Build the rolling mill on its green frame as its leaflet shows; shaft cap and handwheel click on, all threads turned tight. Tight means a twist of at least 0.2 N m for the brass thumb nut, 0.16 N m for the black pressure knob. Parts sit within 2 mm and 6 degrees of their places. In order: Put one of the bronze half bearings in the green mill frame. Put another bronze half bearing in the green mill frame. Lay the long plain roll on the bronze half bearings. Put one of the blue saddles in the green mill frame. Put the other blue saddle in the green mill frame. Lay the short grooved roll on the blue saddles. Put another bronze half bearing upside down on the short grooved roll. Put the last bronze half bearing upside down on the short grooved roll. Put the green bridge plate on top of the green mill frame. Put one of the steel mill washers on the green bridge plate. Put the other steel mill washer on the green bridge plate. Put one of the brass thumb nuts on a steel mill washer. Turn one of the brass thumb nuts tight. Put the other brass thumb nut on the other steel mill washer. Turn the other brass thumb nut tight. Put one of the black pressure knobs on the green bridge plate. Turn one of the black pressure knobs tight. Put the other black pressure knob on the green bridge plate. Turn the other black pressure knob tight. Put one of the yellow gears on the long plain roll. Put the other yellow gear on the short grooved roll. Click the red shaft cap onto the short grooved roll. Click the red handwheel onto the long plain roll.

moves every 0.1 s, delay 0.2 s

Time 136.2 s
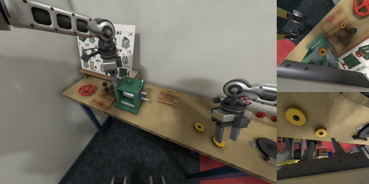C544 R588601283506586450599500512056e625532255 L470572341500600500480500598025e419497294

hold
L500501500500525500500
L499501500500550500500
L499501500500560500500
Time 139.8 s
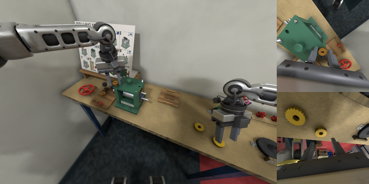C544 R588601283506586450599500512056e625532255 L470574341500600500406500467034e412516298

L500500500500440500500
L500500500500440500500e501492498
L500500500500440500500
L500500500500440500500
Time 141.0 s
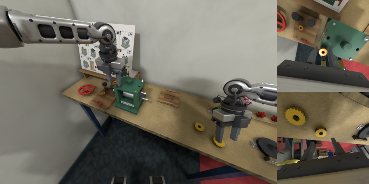C544 R588601283506586450599500512056e625532255 L470574341500600500599500484034e414507297

L500499500500440500500
L500500500500440500500
L500500500500440500500
L500500500500440500500
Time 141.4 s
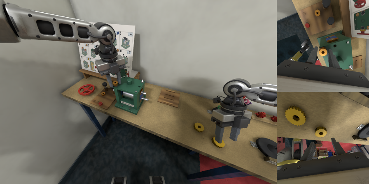C544 R588601283506586450599500512056e625532255 L470574341500600500575500566034e415503296

L500500500500443500500e508488497
L500500500499458500500
L500500500500476500481
L500500500500490500500
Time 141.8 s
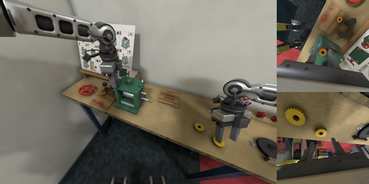C544 R588601283506586450599500512056e625532255 L470574341500600500499500600033e418499295

hold
hold
L500500500500505500500
L500500500500525500500
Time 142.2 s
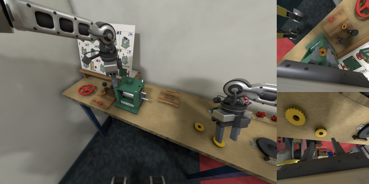C544 R588601283506586450599500512056e625532255 L470574341500600500476500597025e419498294

L500500500500547500500
L500500500500559500500
L500500500500561500500
L500500500500561500500
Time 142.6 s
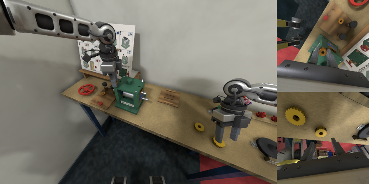C544 R588601283506586450599500512056e625532255 L470574341500600500512500599025e418500295

L500500500500561500500e496508502
L500500499500562500500
L500500499500562500500
L500500499500561500500
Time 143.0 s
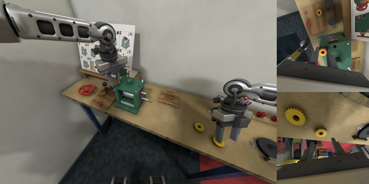C544 R588601283506586450599500512056e625532255 L470574341500600500585500553025e415504296

L500500499500561500500
L499500499500562500500e498506501
L499500499500562500500
L499500499500561500500
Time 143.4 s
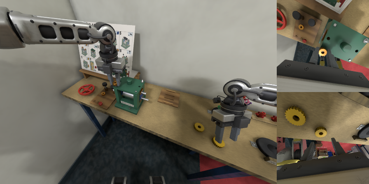C544 R588601283506586450599500512056e625532255 L470574341500600500594500467025e414509297

L499500499500561500500
L499500500500561500500
L499500500500561500500e499504501
L499500500500562500500
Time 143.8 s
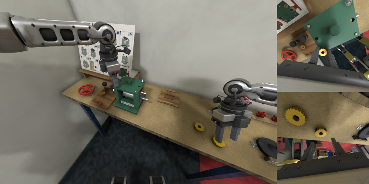C544 R587601283506586450599500512056e625532255 L470574341500600500532500405025e413511297

L499500500500562500500
L499500500500561500500
L499500500500561500500
L499500500500561500500e499503500
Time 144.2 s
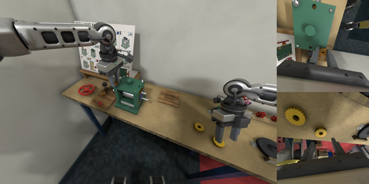C544 R588601283506586450599500512056e625532255 L470574341500600500446500416025e412514298

L499500500500561500500
L499500500500562500500
L499500500500558500510
L499500500500536500508
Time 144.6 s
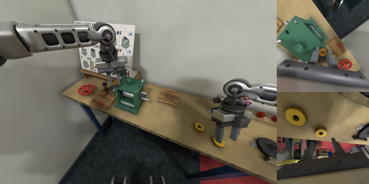C544 R587601283506586450599500512056e625532255 L470574340500600500401500489025e412516298

L500500500500514500500
hold
hold
hold
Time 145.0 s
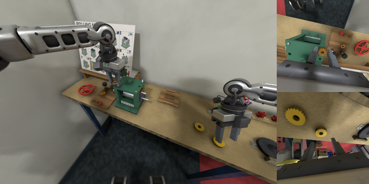C544 R588601283506586450599500512056e625532255 L470574341500600500410500543033e411518298

L500500500500475500500
L500500500500451500500e501493499
L500500500500440500500
L500499500500440500500
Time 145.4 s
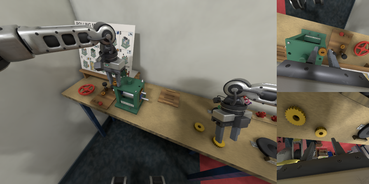C544 R588601283506586450599500512056e625532255 L470574340500600500405500531033e411518298

L500500500500440500500
L500500501500440500500
L500500500500440500500e501493499
L500500500500440500500
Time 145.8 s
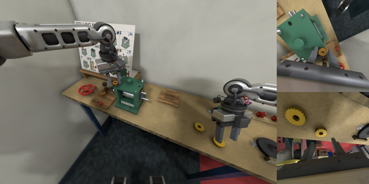C544 R588601283506586450599500512056e625532255 L470574341500600500415500447033e412515298

L501500500500440500500
L500500500500440500500
L500500500500440500500e501492498
L500500500500440500500
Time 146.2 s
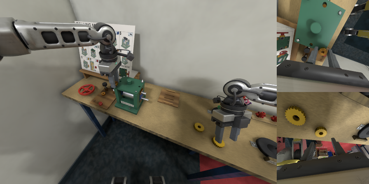C544 R588601283506586450599500512056e625532255 L470574341500600500487500401033e412513298

L500500500500440500500
L500500500500439500500
L500500500500439500500e503490498
L500500500500440500500
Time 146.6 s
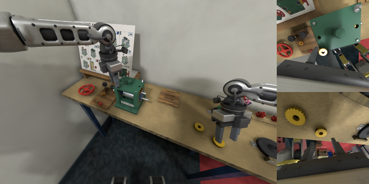C544 R588601283506586450599500512056e625532255 L470574341500600500568500426033e413510297

L500499500500440500500
L500500499500440500500
L500500500500440501500
L500500500500440500500e506489498
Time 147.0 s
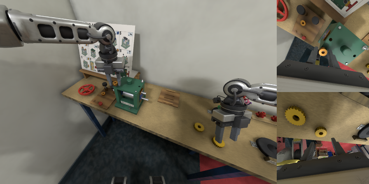C544 R588601283506586450599500512056e625532255 L470574341500600500600500506033e414507296

L500500500500440500500
L500500500500440500500
L500500500500440500500
L500499500500443500500
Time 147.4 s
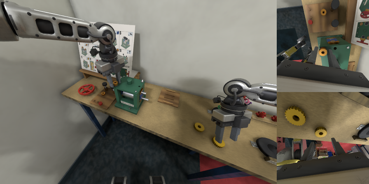C544 R588601283506586450599500512056e625532255 L470574341500600500559500581033e416502295

L500500500499458500500
L500500501500476500481
L500500500500490500500
L500500500
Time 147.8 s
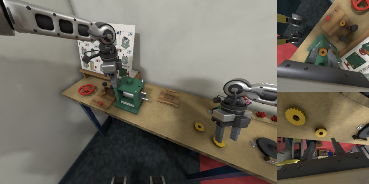C544 R588601283506586450599500512056e625532255 L470574341500600500485500599033e418499295

hold
L500500500500505500500
L500500500500525500500
L500500500500547500500
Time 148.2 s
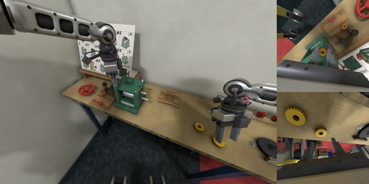C544 R588601283506586450599500512056e625532255 L470574341500600500477500597025e418499295

L500500500500559500500e495508502
L500500500500561500500
L500500500500561500500
L500500499500561500500
